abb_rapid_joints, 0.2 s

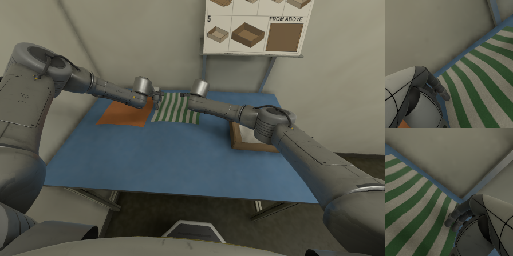R joints 68 14 -74 61 33 -61 73, 801 38 829, 3 0 -100, 100 1 3, 55, tips 13 15 134, 25 87 135, 6 87 135, -11 87 131. L joints 84 48 -122 80 40 -25 98, 799 273 829, 3 0 -100, -100 -1 -3, 37, tips 13 -14 134, 16 -88 136, 7 -47 81, -11 -43 71. Torso joints 719. Base. Head 5 50. Camera 134 8 1413, 64 5 -77, 9 -100 0
T_ROB_R: MoveAbsJ [67.6,13.7,-74.4,60.7,32.7,-61.3,73.0], vmax, fine, tool0;
T_ROB_R: g_MoveTo 55.3;
T_ROB_R: Set_thumb [12.8,15.4,134.1];
T_ROB_R: Set_index [25.0,86.8,135.2];
T_ROB_R: Set_middle [6.1,87.0,135.3];
T_ROB_R: Set_ring [-11.3,86.7,130.9];
T_ROB_L: MoveAbsJ [84.4,48.4,-122.3,79.8,39.7,-25.4,98.1], vmax, fine, tool0;
T_ROB_L: g_MoveTo 36.8;
T_ROB_L: Set_thumb [12.6,-14.3,134.3];
T_ROB_L: Set_index [16.3,-87.5,135.6];
T_ROB_L: Set_middle [6.6,-47.1,80.7];
T_ROB_L: Set_ring [-10.7,-43.4,71.1];
Set_torso [719.3];
Set_base [0.0,0.0,0.0];
Set_head [4.9,49.9];

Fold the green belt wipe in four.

T_ROB_R: MoveAbsJ [67.1,13.4,-74.5,60.1,32.3,-60.7,73.0], vmax, fine, tool0;
T_ROB_R: g_MoveTo 55.4;
T_ROB_R: Set_thumb [12.4,15.3,134.1];
T_ROB_R: Set_index [25.0,86.2,135.4];
T_ROB_R: Set_middle [6.1,86.4,135.3];
T_ROB_R: Set_ring [-11.3,86.9,131.0];
T_ROB_L: MoveAbsJ [83.5,48.0,-121.8,79.1,39.0,-25.4,98.4], vmax, fine, tool0;
T_ROB_L: g_MoveTo 37.4;
T_ROB_L: Set_thumb [12.7,-13.8,134.1];
T_ROB_L: Set_index [16.3,-87.7,135.6];
T_ROB_L: Set_middle [5.9,-47.1,80.1];
Set_base [0.2,0.1,0.0];
